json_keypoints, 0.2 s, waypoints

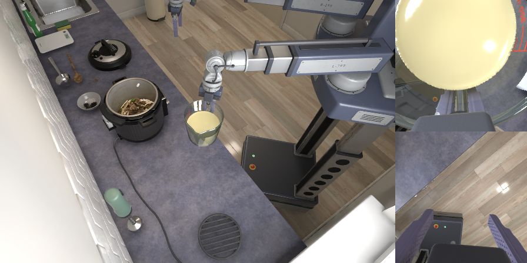R 794 -169 303, 0 0 -100, 0 -100 0, 80. L 540 359 309, 1 22 -98, 100 -7 0, 15. Camera 463 967 1118, 10 -54 -83, -98 -20 1
{"right": {"points": [794.7, -169.2, 423.0, 794.5, -119.4, 302.9, 794.5, -219.4, 303.1]}, "left": {"points": [538.3, 332.4, 425.9, 557.4, 357.9, 308.9, 522.6, 360.1, 308.9]}}

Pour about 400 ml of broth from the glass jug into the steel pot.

{"right": {"points": [793.8, -169.4, 424.0, 793.7, -119.5, 304.0, 793.7, -219.5, 304.0]}, "left": {"points": [532.2, 325.3, 426.4, 546.1, 349.7, 309.3, 526.4, 353.5, 309.4]}}
